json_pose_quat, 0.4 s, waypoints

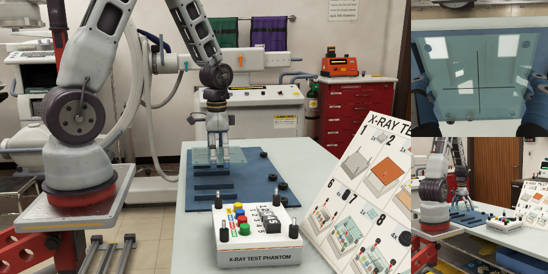R 630 194 75, 1 1 -100, 2 100 1, 126, tips 18 -87 137, 18 85 138, -18 85 138, -18 -87 137. Base. Camera 540 -774 405, 5 96 -26, 100 -6 -3
{"arm": {"position": [0.630, 0.194, 0.075], "rotation": [0.003, 0.011, 1.000, 0.006], "gripper": 0.126, "thumb": [0.018, -0.087, 0.137], "index": [0.018, 0.085, 0.138], "middle": [-0.018, 0.085, 0.138], "ring": [-0.018, -0.087, 0.137]}, "base": [0.000, 0.000, 0.000]}

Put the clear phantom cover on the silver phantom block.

{"arm": {"position": [0.643, 0.083, 0.095], "rotation": [0.004, 0.011, 1.000, 0.002], "thumb": [0.018, -0.065, 0.145], "index": [0.018, 0.050, 0.149], "middle": [-0.018, 0.049, 0.149], "ring": [-0.018, -0.050, 0.149]}}
